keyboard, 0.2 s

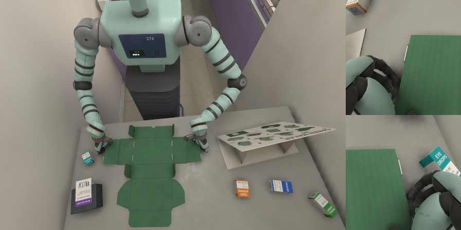R -419 907 225, 27 96 11, -72 28 -64, 30, tips 13 10 91, 13 68 91, 5 37 63. L 112 907 233, -27 96 11, -73 -28 63, 30, tips 13 -10 91, 13 -68 92, 5 -37 63. Base. Camera 1713, -3 90 43, 100 4 0

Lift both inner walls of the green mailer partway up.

R> d17 r1 q1 j1 x1 L> a16 r1 q1 l1 x1
